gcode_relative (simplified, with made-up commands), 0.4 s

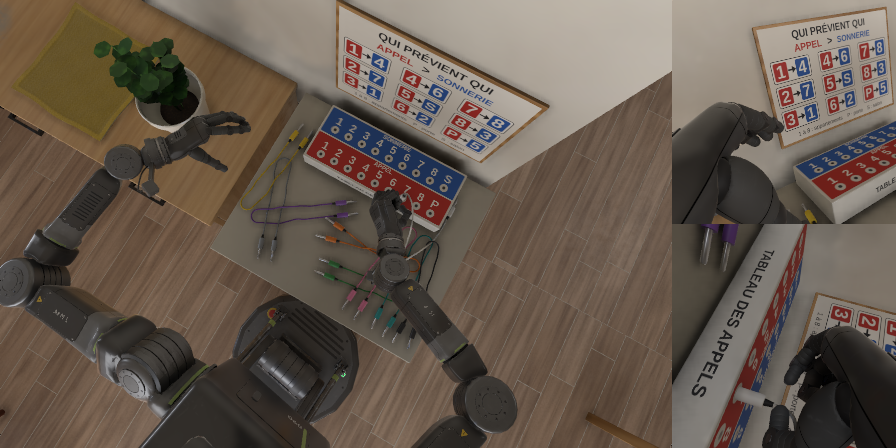R 605 77 107, 87 -9 -49, 10 99 1, 11, tips 17 29 107, 18 65 108, 6 43 74, -10 40 66, -21 39 60. L 425 442 227, 46 -54 -71, -83 2 -55, 96, tips 15 12 123, 21 -106 124, 4 -106 125, -13 -107 122, -28 -104 102. Base. Camera 339 71 1050, 12 10 -99, 64 -77 0

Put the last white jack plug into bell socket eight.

T1 G91 G1 X-19.2 Y-8.1 Z23.5 A0.7 B2.8 C-4.8 S10.7
